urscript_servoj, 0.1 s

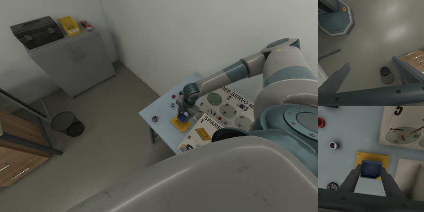R joints 73 62 -118 127 -126 62 149, 382 -329 71, 0 0 -100, -96 -29 0, 57. L joints -17 109 18 110 107 -84 25, 466 530 433, 0 0 -100, 0 100 0, 128. Torso joints 889. Base. Head -25 57. Camera 117 -29 781, 49 -23 -84, -43 -90 0
servoj([1.2763, 1.0797, -2.0680, 2.2104, -2.1962, 1.0871, 2.6008]) # right
rq_move(142) # right
servoj([-0.2987, 1.9081, 0.3126, 1.9138, 1.8744, -1.4606, 0.4295]) # left
rq_move(0) # left
set_torso([0.889])
set_base([0.000, 0.000, 0.0000])
set_head([-0.4406, 0.9998])

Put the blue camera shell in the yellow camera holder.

servoj([1.2098, 1.0440, -2.0677, 2.1843, -2.2606, 1.0687, 2.6467]) # right
rq_move(162) # right
servoj([-0.2977, 1.9074, 0.3123, 1.9144, 1.8739, -1.4610, 0.4298]) # left
set_base([0.000, 0.000, 0.0003])
set_head([-0.4389, 0.9995])
